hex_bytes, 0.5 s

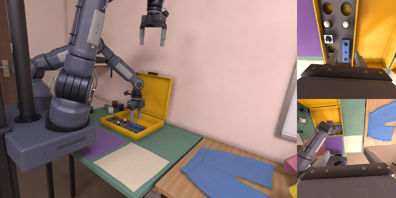R 12 -35 877, 0 100 0, 80 0 -60, 110. L -51 415 1020, 0 100 0, 66 0 75, 53. Base. Camera 502, 2 27 96, 100 -8 0

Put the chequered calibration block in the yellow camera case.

800800800800800800000AC188D7607FB7F9BAA85C800800800
